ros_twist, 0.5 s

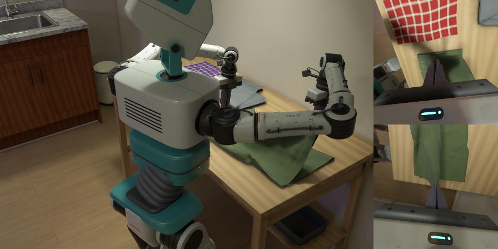R 459 -343 1004, -9 3 -100, 96 -27 -10, 2. L 493 99 912, -11 3 -99, 96 -26 -12, 4. Base. Camera -729 -798 1771, 62 58 -53, 67 -74 -2

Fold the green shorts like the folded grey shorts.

right_twist: {linear: {x: 0.086, y: -0.018, z: -0.115}, angular: {x: 0.01, y: 0.06, z: 0.00}}
right_gripper: {position: 0.002}
left_twist: {linear: {x: 0.048, y: -0.013, z: -0.056}, angular: {x: 0.02, y: 0.12, z: 0.00}}
left_gripper: {position: 0.002}
cmd_vel: {linear: {x: 0.000, y: 0.000}, angular: {z: 0.000}}
